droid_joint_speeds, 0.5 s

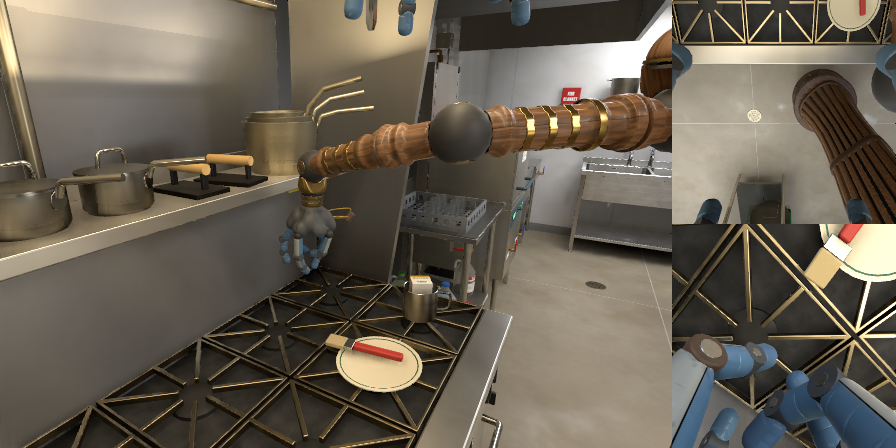R joints -1 89 106 66 86 71 69, 757 -637 1178, 5 -5 -100, 70 71 0, 18, tips 0 -22 178, -25 0 125, 0 16 179, -80 0 179. L joints -1 124 -85 53 -64 113 -28, 668 -121 1731, 0 0 -100, 0 -100 0, 195, tips 0 110 179, 110 0 179, 0 -110 179, -110 0 179. Torso joints 607. Camera 917 374 1629, -22 -93 -31, -97 23 0

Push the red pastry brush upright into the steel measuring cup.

[0.00, 0.00, 0.00, 0.00, 0.00, 0.00, 0.00, 0.84, 0.000, -0.005, 0.002, 0.000, 0.000, 0.000, 0.000, 0.009, -0.001, 0.000, 0.000, 0.000, 0.00, 0.00, 0.00, 0.00, 0.00, 0.00, 0.00, 0.00, 0.000, 0.000, 0.000, 0.000, 0.000, 0.000, 0.000, 0.000, 0.000, 0.000, 0.000, 0.000, 0.000]
